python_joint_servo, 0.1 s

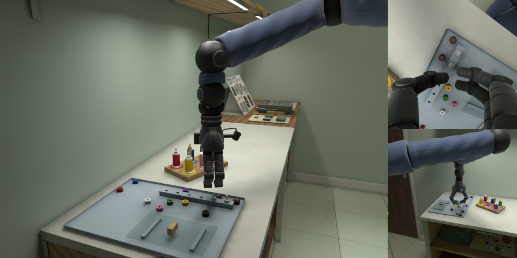R joints 109 62 -126 113 -69 2 23, 650 -442 77, -1 2 -100, -43 90 3, 13, tips 0 -19 159, 15 17 160, -15 17 160. Torso joints 710. Base. Camera 408 299 450, 36 -90 -26, -93 -37 -1
arm.servo_j([1.901, 1.075, -2.194, 1.969, -1.200, 0.039, 0.404])
arm.gripper.move(0.013)
arm.move_thumb(0.000, -0.019, 0.159)
arm.move_index(0.015, 0.017, 0.160)
arm.move_middle(-0.015, 0.017, 0.160)
torso.move(0.710)
base.move(0.000, 0.000, 0.000)

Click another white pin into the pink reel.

arm.servo_j([1.874, 1.073, -2.196, 1.958, -1.181, 0.022, 0.396])
arm.move_index(0.015, 0.017, 0.161)
arm.move_middle(-0.015, 0.016, 0.160)
